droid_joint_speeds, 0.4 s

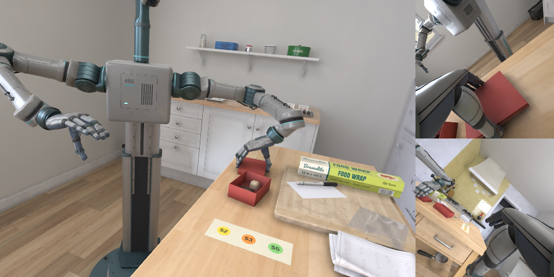R joints 132 71 32 124 53 -21 -135, 500 -82 123, 37 60 -71, 37 61 70, 93, tips 15 -10 122, 21 103 119, 4 105 123, -13 105 119, -28 102 98. L joints 142 94 33 93 -15 -126 -69, 365 434 16, 0 0 -100, 44 90 0, 92, tips 15 10 121, 21 -98 121, 4 -96 123, -12 -96 120, -28 -95 102. Torso joints 801. Camera 1192 103 382, -94 17 -30, 15 98 10

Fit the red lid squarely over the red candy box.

[0.00, 0.00, 0.00, 0.00, 0.00, 0.00, 0.00, 0.00, 0.000, 0.000, 0.000, 0.000, 0.000, 0.000, 0.000, 0.000, 0.000, 0.000, 0.000, 0.000, 0.000, 0.000, 0.000, 0.00, 0.00, 0.00, 0.00, 0.00, 0.00, 0.00, 0.20, 0.000, -0.027, 0.007, 0.000, 0.018, 0.005, 0.000, 0.014, 0.000, 0.000, 0.010, 0.000, 0.000, 0.006, 0.002, 0.000]
